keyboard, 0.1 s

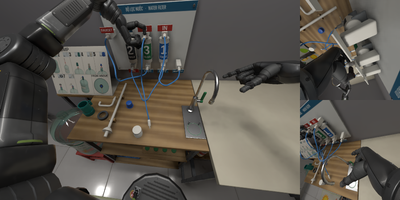R 280 237 277, -85 52 -3, 14 28 95, 72, tips 15 -12 123, 15 106 124, 6 44 74, -10 40 66, -21 39 60. L -23 160 522, 97 23 12, 22 -97 9, 8, tips 18 -31 106, 18 -62 107, 6 -46 62, -10 -43 56, -22 -42 51. Base. Head 18 39. Camera 481, -4 75 66, 100 6 0

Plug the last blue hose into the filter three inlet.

R> x1 L> s5
